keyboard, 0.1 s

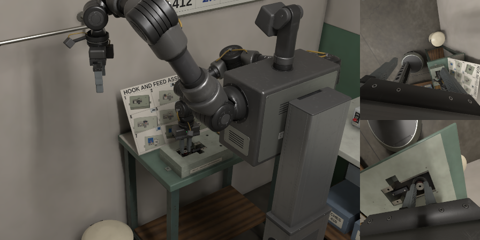R 42 1107 1595, 0 100 0, -91 0 -41, 20. L -236 622 1269, 0 100 0, -9 0 100, 110. Base. Camera 1169, 1 52 86, 100 -2 0

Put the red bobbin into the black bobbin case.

R> d1 f2 x3
